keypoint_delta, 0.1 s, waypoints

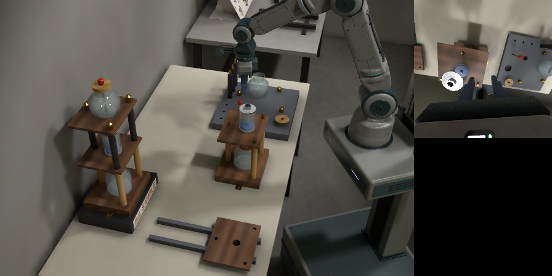R 114 1037 1525, 1 100 0, 1 0 100, 38. Base. Camera 1325, -1 64 77, 100 2 0

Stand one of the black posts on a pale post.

R490523601505501497492500508 B500500500
